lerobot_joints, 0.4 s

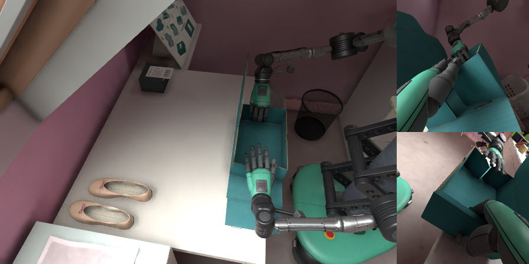R joints 40 33 -37 83 80 -80 -65, 480 -130 734, -8 2 -100, -1 100 2, 5, tips 15 45 122, 22 65 125, 4 65 123, -12 65 120, -27 67 109. L joints 24 15 3 68 89 -92 -92, 473 145 720, 0 -62 -78, -13 78 -62, 28, tips 51 -105 75, 27 -143 97, 4 -153 102, -18 -145 98, -40 -122 86. Torso joints 218. Base. Camera 595 624 1539, 13 -61 -78, -98 -18 -2
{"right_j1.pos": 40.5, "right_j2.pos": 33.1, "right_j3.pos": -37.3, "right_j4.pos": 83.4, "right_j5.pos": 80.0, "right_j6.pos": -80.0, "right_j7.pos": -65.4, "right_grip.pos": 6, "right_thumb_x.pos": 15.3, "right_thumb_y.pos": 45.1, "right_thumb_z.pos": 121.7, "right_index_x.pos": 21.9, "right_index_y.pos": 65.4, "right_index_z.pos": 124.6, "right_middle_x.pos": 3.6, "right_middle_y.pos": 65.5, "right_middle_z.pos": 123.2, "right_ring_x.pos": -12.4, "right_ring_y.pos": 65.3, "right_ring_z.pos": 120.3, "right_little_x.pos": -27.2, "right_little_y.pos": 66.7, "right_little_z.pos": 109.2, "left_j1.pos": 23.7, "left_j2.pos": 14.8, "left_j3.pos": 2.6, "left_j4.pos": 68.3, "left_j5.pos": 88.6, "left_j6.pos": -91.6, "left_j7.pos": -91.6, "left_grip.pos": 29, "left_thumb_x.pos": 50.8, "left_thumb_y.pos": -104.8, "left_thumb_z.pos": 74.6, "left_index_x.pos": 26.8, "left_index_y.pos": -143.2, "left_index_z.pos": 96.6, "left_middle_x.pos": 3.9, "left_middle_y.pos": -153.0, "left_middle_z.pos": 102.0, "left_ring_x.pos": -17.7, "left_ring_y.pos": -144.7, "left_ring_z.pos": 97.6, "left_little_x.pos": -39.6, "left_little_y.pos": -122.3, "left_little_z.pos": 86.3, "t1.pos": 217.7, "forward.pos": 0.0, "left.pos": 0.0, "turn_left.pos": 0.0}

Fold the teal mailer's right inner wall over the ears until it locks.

{"right_j1.pos": 41.9, "right_j2.pos": 30.9, "right_j3.pos": -38.1, "right_j4.pos": 77.2, "right_j5.pos": 81.7, "right_j6.pos": -82.4, "right_j7.pos": -66.8, "right_grip.pos": 0, "right_thumb_x.pos": 15.4, "right_thumb_y.pos": 47.5, "right_thumb_z.pos": 121.2, "right_index_x.pos": 21.8, "right_index_y.pos": 61.8, "right_index_z.pos": 123.5, "right_middle_x.pos": 3.6, "right_middle_y.pos": 64.0, "right_middle_z.pos": 122.5, "right_ring_x.pos": -12.4, "right_ring_y.pos": 66.4, "right_ring_z.pos": 120.2, "right_little_x.pos": -27.4, "right_little_y.pos": 65.7, "right_little_z.pos": 109.2, "left_j1.pos": 24.0, "left_j2.pos": 14.8, "left_j3.pos": 2.4, "left_j4.pos": 67.7, "left_j5.pos": 88.3, "left_j6.pos": -91.5, "left_j7.pos": -91.1, "left_grip.pos": 28, "left_thumb_x.pos": 50.8, "left_thumb_y.pos": -105.9, "left_thumb_z.pos": 74.4, "left_index_x.pos": 26.9, "left_index_y.pos": -143.0, "left_index_z.pos": 97.0, "left_middle_x.pos": 4.0, "left_middle_y.pos": -152.2, "left_middle_z.pos": 102.6, "left_ring_x.pos": -17.8, "left_ring_y.pos": -144.9, "left_ring_z.pos": 97.5, "left_little_x.pos": -40.4, "left_little_y.pos": -122.1, "left_little_z.pos": 85.3, "t1.pos": 217.3, "forward.pos": 0.0, "left.pos": 0.0, "turn_left.pos": 0.0}
